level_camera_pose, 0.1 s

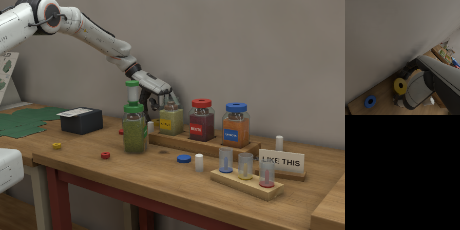R -60 371 1454, 2 100 1, 98 -2 -19, 68, tips 21 22 177, 33 111 178, 9 111 178, -14 57 94, -31 56 85. Base. Camera 393, -1 24 97, 100 3 0
R485593613502600501598498481068t500500500i500500500m500500500r500500500l500500500 B500500500

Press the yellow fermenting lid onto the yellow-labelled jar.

R485593613502600501598498481060t500506500i500494500m500494500l500500499
